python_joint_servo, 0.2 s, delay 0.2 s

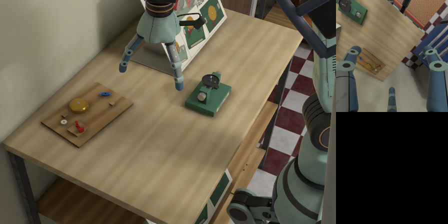R joints -23 -3 87 -4 86 -67, 371 138 336, 0 0 -100, 0 100 0, 142, tips 0 -82 147, 71 41 147, -71 41 147. Torso joints 161. Base. Camera 21 934 1031, 27 -67 -70, -92 -40 3
arm.servo_j([-0.399, -0.058, 1.515, -0.075, 1.503, -1.174])
arm.gripper.move(0.142)
arm.move_thumb(0.000, -0.082, 0.147)
arm.move_index(0.071, 0.041, 0.147)
arm.move_middle(-0.071, 0.041, 0.147)
torso.move(0.161)
base.move(0.000, 0.000, 0.000)

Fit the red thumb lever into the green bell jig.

base.move(0.016, 0.041, 0.000)
